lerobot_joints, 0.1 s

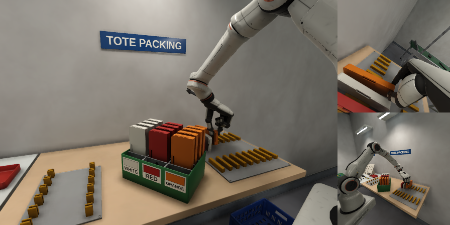R joints 17 38 91 -65 71 101, 612 -312 93, 3 -3 -100, -34 -94 1, 5, tips 21 47 176, 22 85 178, 9 62 96, -14 58 85, -30 58 77. Torso joints 542. Base. Camera 146 399 395, 74 -63 -24, -64 -77 2
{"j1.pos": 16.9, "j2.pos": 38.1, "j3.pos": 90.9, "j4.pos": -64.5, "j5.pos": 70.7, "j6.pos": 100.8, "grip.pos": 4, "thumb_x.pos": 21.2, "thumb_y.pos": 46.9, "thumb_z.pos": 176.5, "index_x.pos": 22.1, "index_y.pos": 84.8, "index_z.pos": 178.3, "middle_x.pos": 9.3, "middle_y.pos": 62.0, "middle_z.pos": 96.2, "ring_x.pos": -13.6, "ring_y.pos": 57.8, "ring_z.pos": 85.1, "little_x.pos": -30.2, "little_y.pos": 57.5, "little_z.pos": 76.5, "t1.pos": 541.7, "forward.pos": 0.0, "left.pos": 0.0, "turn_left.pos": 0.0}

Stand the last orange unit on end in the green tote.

{"j1.pos": 16.8, "j2.pos": 34.8, "j3.pos": 90.0, "j4.pos": -64.8, "j5.pos": 71.6, "j6.pos": 100.0, "grip.pos": 0, "thumb_x.pos": 21.5, "thumb_y.pos": 53.1, "thumb_z.pos": 175.0, "index_x.pos": 22.5, "index_y.pos": 79.2, "index_z.pos": 176.8, "middle_x.pos": 9.3, "middle_y.pos": 63.0, "middle_z.pos": 92.2, "ring_x.pos": -14.6, "ring_y.pos": 58.8, "ring_z.pos": 82.1, "little_x.pos": -29.9, "little_y.pos": 58.1, "little_z.pos": 74.6, "t1.pos": 541.6, "forward.pos": -0.2, "left.pos": 0.1, "turn_left.pos": 0.0}
